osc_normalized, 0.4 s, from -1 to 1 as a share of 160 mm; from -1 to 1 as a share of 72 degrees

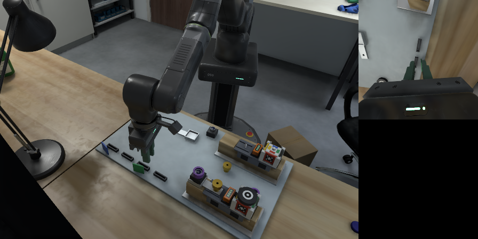R 715 -187 845, 0 0 -100, 99 -11 0, 18. Base. Camera 1187 1 1425, -73 -15 -66, -22 98 2

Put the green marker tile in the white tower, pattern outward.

[0.032, -0.175, -0.072, 0.004, -0.001, 0.014, 0.67, 0.000, 0.000, 0.000]
